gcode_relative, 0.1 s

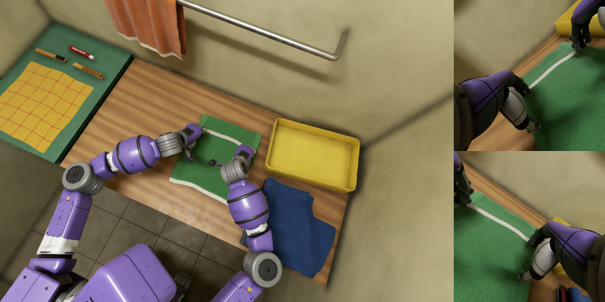R 704 -132 53, 0 0 -100, 100 -7 0, 66, tips 15 6 124, 21 87 126, 4 87 125, -12 88 121. L 699 57 54, 1 0 -100, -99 13 -1, 67, tips 15 -6 124, 21 -88 125, 4 -87 125, -13 -88 122. Base. Camera 399 -158 987, 32 9 -94, 40 -92 5

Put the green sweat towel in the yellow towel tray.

T1 G91 G1 X0.4 Y0.3 Z-7.2 A0.0 B0.0 C0.0 S66.5
T2 G91 G1 X0.4 Y0.1 Z-7.2 A-0.1 B0.1 C0.0 S66.8
